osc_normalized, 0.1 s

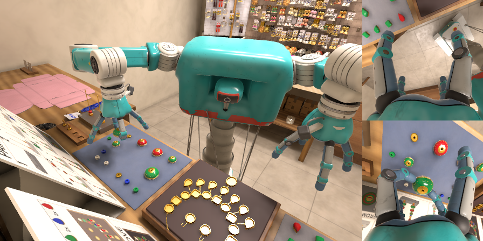R 458 -294 68, 1 0 -100, 72 69 1, 35, tips 0 -25 111, 83 0 119, 0 23 111, -83 0 119. L 485 202 120, -1 0 -100, 0 -100 0, 126, tips 0 73 123, 73 0 123, 0 -73 123, -73 0 123. Base. Camera 893 -3 431, -83 -20 -53, -25 97 3

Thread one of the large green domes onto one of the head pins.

[-0.070, -0.089, 0.126, -0.001, -0.004, -0.086, 0.68, 0.000, 0.000, 0.000, -0.008, 0.000, 0.002, 0.000, 0.000, 0.000, 0.000, 0.000, 0.000, 0.000, 0.000, 0.000, 0.000, 0.000, 0.000, -1.00, 0.000, 0.000, 0.000, 0.000, 0.000, 0.000, 0.000, 0.000, 0.000, 0.000, 0.000, 0.000, 0.000, 0.000, 0.000]
